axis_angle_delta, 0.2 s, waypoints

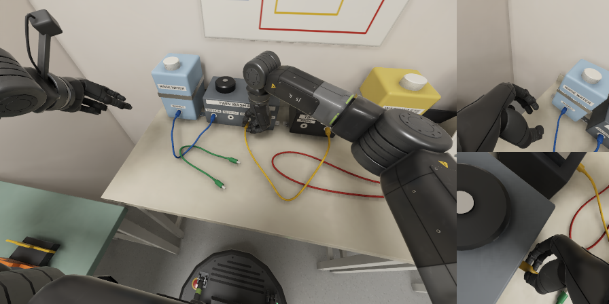R 576 51 50, 6 58 -81, 0 -82 -58, 8, tips 15 36 124, 24 61 125, 6 57 125, -11 43 56, -22 42 51. L 440 371 211, 49 -41 -77, -51 -85 13, 29, tips 15 -25 124, 23 -69 125, 6 -69 125, -10 -40 66, -22 -39 59. Base. Head 12 46. Camera 135 19 483, 58 14 -80, 20 -98 -2

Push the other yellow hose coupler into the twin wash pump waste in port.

right position: 0.8 0.0 0.0; rotation: -0.04 0.51 -0.86 0.1; gripper: 0.0; thumb: 0.3 2.6 -1.2; index: -0.3 -1.4 -0.5; middle: -0.1 -1.2 -0.6; ring: 0.0 0.0 0.0; little: 0.1 0.0 0.0
left position: 0.0 0.0 0.0; rotation: -0.96 0.13 0.25 0.5; gripper: 2.9; thumb: 0.0 0.1 0.0; index: 0.1 0.0 0.0; middle: 0.0 0.1 0.0; ring: 0.0 0.0 0.0; little: 0.1 0.0 -0.1
base: 0.0 0.0 0.0
head: -0.1 -0.6
